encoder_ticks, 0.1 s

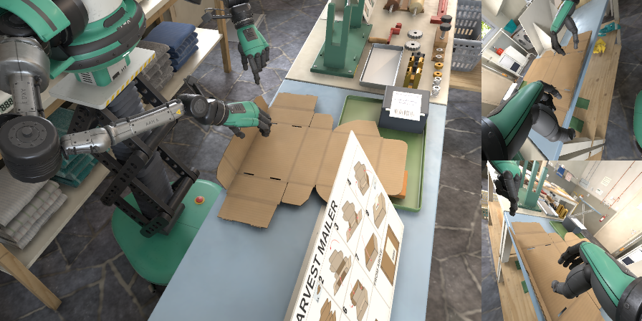R joints 71 53 -92 115 48 -31 39, 454 -36 97, 7 25 -97, 74 63 22, 38, tips 15 20 124, 21 73 125, 4 73 125, -13 73 122, -27 76 109. L joints -2 55 -7 134 59 -68 -4, 367 187 114, 1 -1 -100, -72 69 -1, 48, tips 15 -3 124, 15 -90 126, 6 -44 74, -10 -40 66, -22 -39 60. Torso joints 334. Base. Camera 778 -721 784, -32 61 -73, 92 39 -9
2858,2653,1006,3357,2597,1691,2495,38,15,20,124,21,73,125,4,73,125,-13,73,122,-27,76,109,2029,2673,1966,3572,2714,1272,2006,48,15,-3,124,15,-90,126,6,-44,74,-10,-40,66,-22,-39,60,334,0,0,2048

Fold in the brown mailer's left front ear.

2759,2673,1076,3427,2406,1621,2703,38,15,20,124,21,72,125,4,74,125,-13,73,122,-27,76,109,2031,2672,1965,3570,2713,1270,2008,48,15,-4,124,15,-90,125,6,-43,74,-10,-40,66,-22,-39,60,334,0,0,2048
